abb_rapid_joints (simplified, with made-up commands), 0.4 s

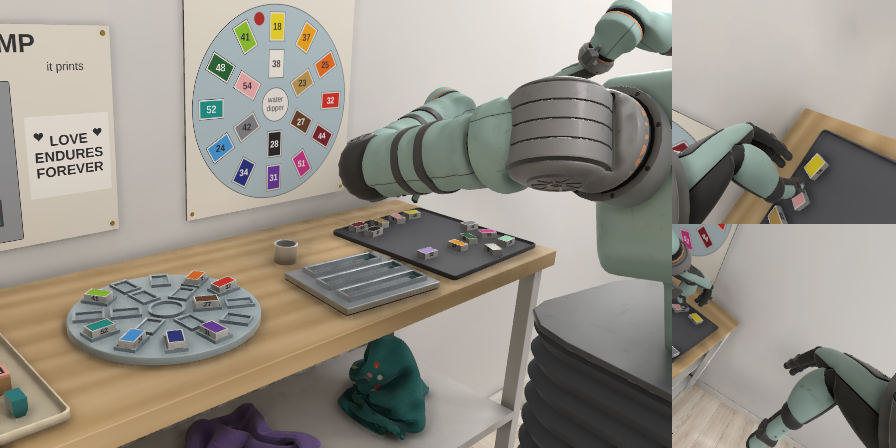R joints 84 91 -51 124 -130 91 -148, 506 -270 1009, 0 0 -100, 100 0 0, 81, tips 13 -10 103, 18 89 104, 3 90 105. L joints 80 24 -55 83 64 -104 98, 620 -12 857, 4 0 -100, -100 1 -4, 25, tips 13 -20 104, 18 -58 105, 3 -58 105. Torso joints 166. Base. Camera -345 806 1199, 79 -53 -31, -55 -84 5
T_ROB_R: MoveAbsJ [84.3,90.7,-51.3,124.4,-130.5,90.8,-147.9], v10, fine, tool0;
T_ROB_R: g_MoveTo 80.6;
T_ROB_R: Set_thumb [12.6,-10.3,103.3];
T_ROB_R: Set_index [17.8,89.0,104.3];
T_ROB_R: Set_middle [3.4,89.6,105.3];
T_ROB_L: MoveAbsJ [80.2,23.7,-54.7,83.5,64.0,-103.6,98.4], v10, fine, tool0;
T_ROB_L: g_MoveTo 25.0;
T_ROB_L: Set_thumb [12.9,-20.3,104.5];
T_ROB_L: Set_index [17.5,-57.7,105.0];
T_ROB_L: Set_middle [3.0,-58.3,105.1];
Set_torso [165.9];
Set_base [0.0,0.0,0.0];

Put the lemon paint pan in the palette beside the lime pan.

T_ROB_L: MoveAbsJ [80.8,19.7,-56.0,78.5,60.6,-101.5,99.4], v80, fine, tool0;
T_ROB_L: g_MoveTo 25.1;
T_ROB_L: Set_thumb [13.0,-20.1,104.5];
T_ROB_L: Set_index [17.5,-57.3,104.9];
T_ROB_L: Set_middle [3.0,-58.7,104.8];
Set_base [0.1,0.0,0.0];
